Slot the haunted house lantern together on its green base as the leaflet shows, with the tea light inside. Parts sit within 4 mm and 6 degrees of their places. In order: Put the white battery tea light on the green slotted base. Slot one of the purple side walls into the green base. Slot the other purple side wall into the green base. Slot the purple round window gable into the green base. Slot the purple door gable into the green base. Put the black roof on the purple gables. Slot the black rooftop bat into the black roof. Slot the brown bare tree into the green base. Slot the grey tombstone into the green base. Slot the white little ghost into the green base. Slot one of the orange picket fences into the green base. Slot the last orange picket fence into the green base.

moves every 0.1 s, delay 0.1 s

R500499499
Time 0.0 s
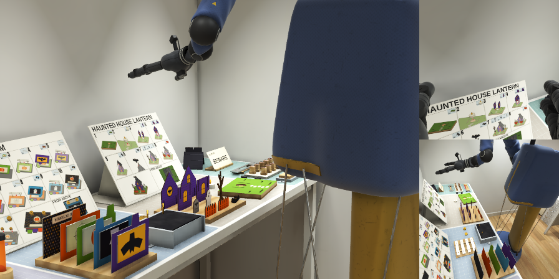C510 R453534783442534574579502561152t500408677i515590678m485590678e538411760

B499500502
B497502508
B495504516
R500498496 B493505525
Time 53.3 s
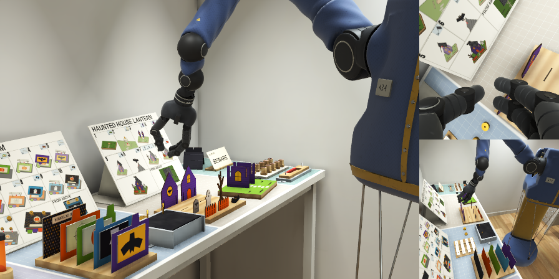C510 R463591744472589537595531497012t500482677i515516678m485517679e538429762

R496496490502518486500e459510475
R499498493504517485500e457508468
R501500494505515485500e456507462
R502502494505514486500e455510460
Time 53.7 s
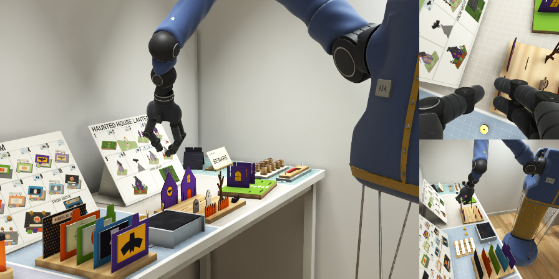C510 R462590740501590543595513472013t500482677i515516678m485517679e522431750

R503505496506514486500e455516461
R503509497507513487500e456527469
R502517498507512488500e456534472
R502524499506511491500
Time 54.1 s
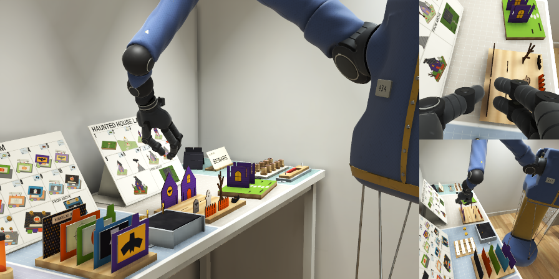C510 R464593739528583548589498454012t500482677i515516678m485517679e504436735

R502523500504507495500
R503517500
R503508499
hold
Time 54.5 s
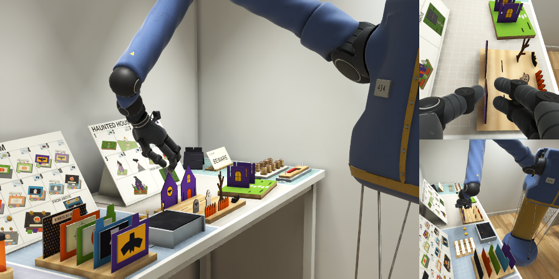C510 R464603739538578549584494446012t500482677i515516678m485517679e493447728

hold
hold
hold
hold
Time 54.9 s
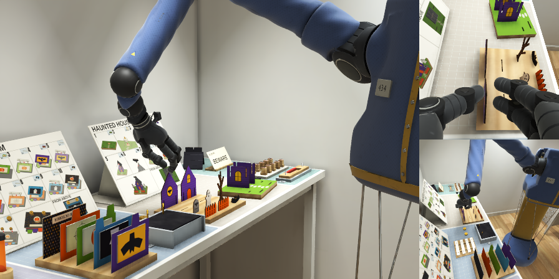C510 R464603739537579549584494446012t500482677i515516678m485517679e493447728

R502498500
hold
R502498500
hold
hold
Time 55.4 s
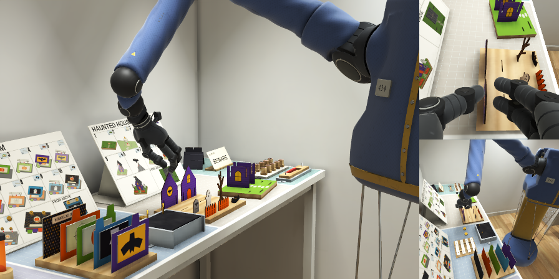C510 R464603739537579549584494446012t500482677i515516678m485517679e493447728

R501499500
R500507500
R500516501
R500523500
R501525499500499500500
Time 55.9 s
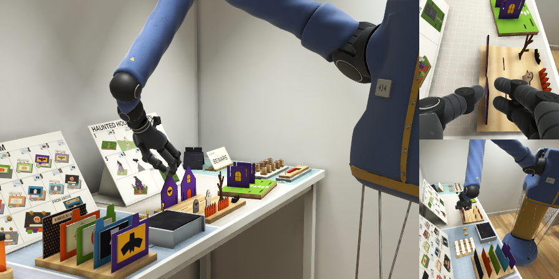C510 R464608739537579550584494446012t500482677i515516678m485517679e491450727

R502522499
R502516499t500504500i500496500m500495500
R502508499500500501500t500505500i500495500m500494500
R502503499t500505500i500495500m500494500
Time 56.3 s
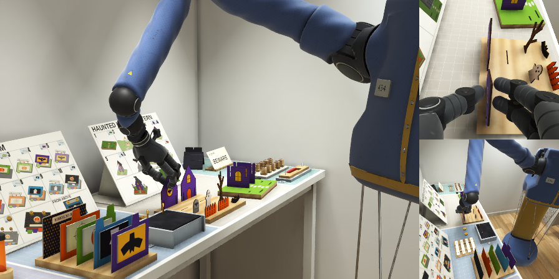C510 R464617739537578550585494447009t500483677i515515678m485515679e487457726

Rt500505500i500495500m500494499
Rt500505500i500495500m500495499
Rt500501499i500499499m500498499
Rt500505497i500497498m500495498
R501497500t500509495i500494496m500491496
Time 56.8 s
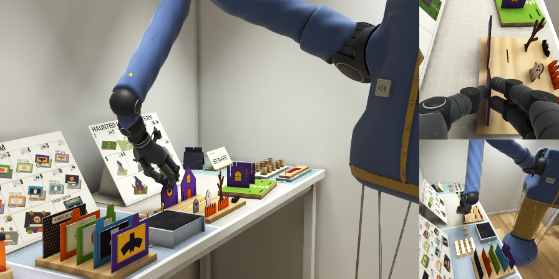C510 R464617739537578550585494447000t500488677i515510679m485511679e486457726

R502493499t500512494i500492496m500490495
R502489499i500492497
R502482500t500511495
R502476501500500501500m500491496
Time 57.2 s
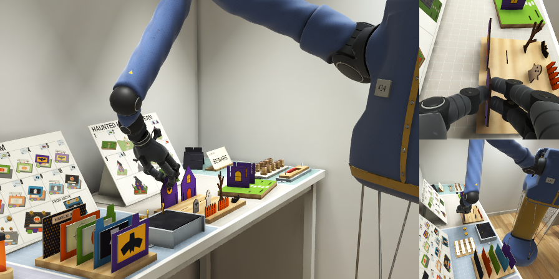C510 R464615739537579550585494447000t500489676i515509677m485509678e487456726

R504472504499499505500
R508472509498498509500
R510473512497497511500e534471525
R511478513497496512500e533467516
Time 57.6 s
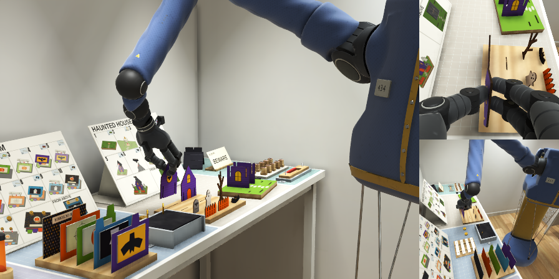C510 R465605741530582549586499448000t500489676i515510677m485509677e497447734

R512482513498496513500e534468514
R513484514498496514500e536471515
R513486515497496514500e537472515
R514487517497496514500e539478521
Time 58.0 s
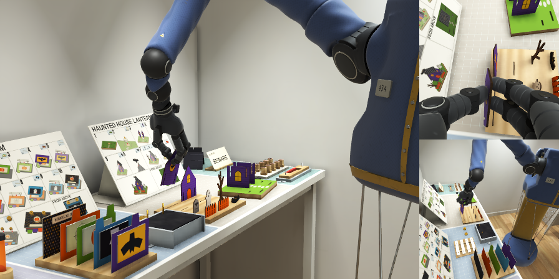C510 R469598747511588547587514453000t500489676i515510677m485509677e513432741

R515488517498496514500
R516489518498496514500
R516489520499496515500
R517490520499496515500
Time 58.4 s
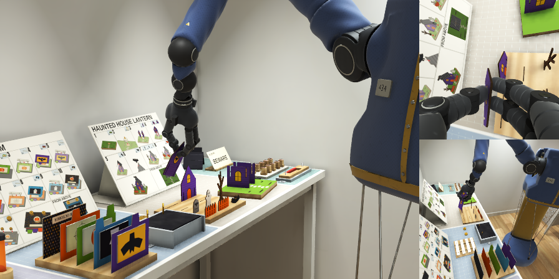C510 R474593754490590543585530457000t500489676i515510677m485509677e532423751

R519491521500496514500
R521490524501496513500e548496525
R522490527501496512500e551496523
R525489531502496511500e553497521
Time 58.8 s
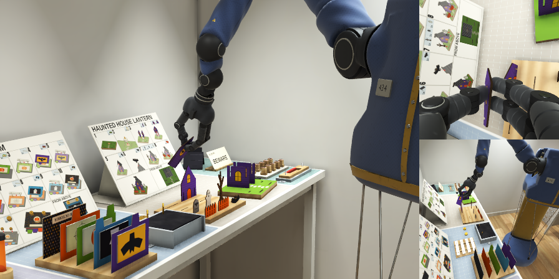C510 R481590764469585542579548462000t500489676i515510677m485509677e553420763

R531488538503497507500e552494514
R535485544505499502500e548491507
R537484546506500498500e541488500
R537484545506500494500e530486493
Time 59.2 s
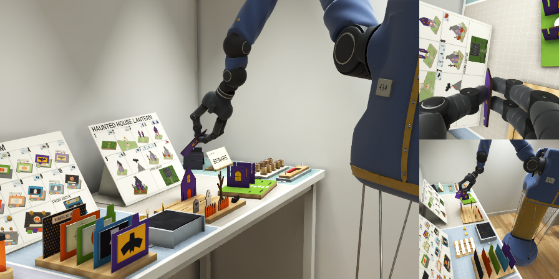C510 R493585780458580544576557468000t500489676i515510677m485509677e575416768

R537484544506501490500e515483487
R533485540505502486500e502486486
R526489532504504481500e492496494
R519493522503506477500e484509506
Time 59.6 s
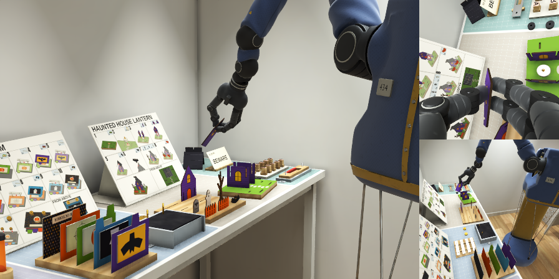C510 R509579799469581550582549472000t500489676i515510677m485509677e585409762

R514496516503507476500e469515508
R511500512503506476500e456518508
R509505509502506475500e442520504
R507512506502506477500
